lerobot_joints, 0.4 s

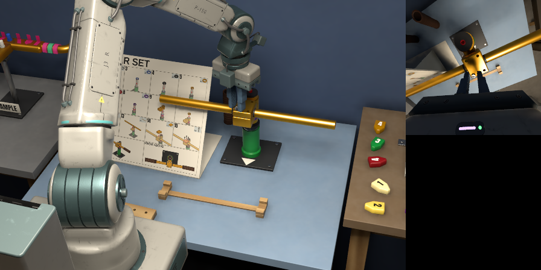R joints -16 43 -41 98 34 52 162, 576 -120 1004, 0 0 -100, -36 -93 0, 17. Torso joints 606. Base. Camera -552 -461 1860, 73 28 -63, 31 -95 -6
{"j1.pos": -15.7, "j2.pos": 42.6, "j3.pos": -40.9, "j4.pos": 98.4, "j5.pos": 34.1, "j6.pos": 52.2, "j7.pos": 161.8, "grip.pos": 16, "t1.pos": 606.5, "forward.pos": 0.0, "left.pos": 0.0, "turn_left.pos": 0.0}

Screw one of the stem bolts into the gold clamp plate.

{"j1.pos": -7.6, "j2.pos": 38.7, "j3.pos": -28.8, "j4.pos": 98.4, "j5.pos": 23.4, "j6.pos": 49.1, "j7.pos": 118.6, "grip.pos": 15, "t1.pos": 606.5, "forward.pos": 0.0, "left.pos": 0.0, "turn_left.pos": 0.0}
